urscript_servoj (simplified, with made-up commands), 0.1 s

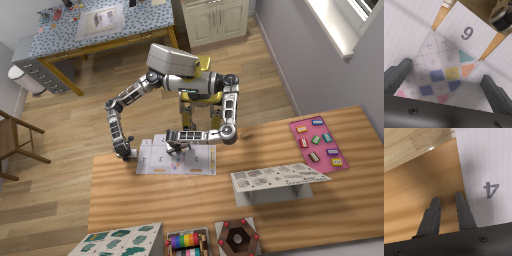R joints 75 52 -72 90 -105 98 25, 490 -314 23, 2 -10 -99, -17 98 -10, 24. L joints 92 9 -97 95 -89 83 -65, 391 -31 13, 0 0 -100, -50 87 0, 110. Torso joints 336. Base. Camera 747 310 1178, -40 -23 -89, -21 96 -16
right: servoj([1.3044, 0.9100, -1.2527, 1.5723, -1.8293, 1.7181, 0.4405])
right: rq_move(199)
left: servoj([1.6057, 0.1649, -1.6991, 1.6556, -1.5485, 1.4466, -1.1357])
left: rq_move(0)
set_torso([0.336])
set_base([0.000, 0.000, 0.0000])

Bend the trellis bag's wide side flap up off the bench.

right: servoj([1.2862, 0.9088, -1.2591, 1.5766, -1.8393, 1.6985, 0.4473])
left: servoj([1.5985, 0.1649, -1.7061, 1.6538, -1.5542, 1.4403, -1.1323])
set_base([0.000, 0.000, -0.0001])
